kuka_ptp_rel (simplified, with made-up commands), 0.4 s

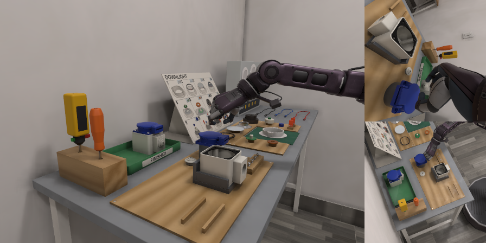R joints 86 42 -79 88 88 -50 -50, 618 -101 119, 55 -6 -83, 12 99 0, 16, tips 14 19 90, 14 60 92, 5 36 62, -8 33 55, -18 33 50. Torso joints 545. Base. Camera 131 372 283, 80 -56 -23, -57 -82 0

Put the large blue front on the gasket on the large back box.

PTP_REL {A1 -0.31, A2 0.35, A3 0.04, A4 0.30, A5 -0.24, A6 0.45, A7 -0.25}
GRIP(16.4)
SET_index({index_x 0.0, index_y 0.5, index_z 1.0})
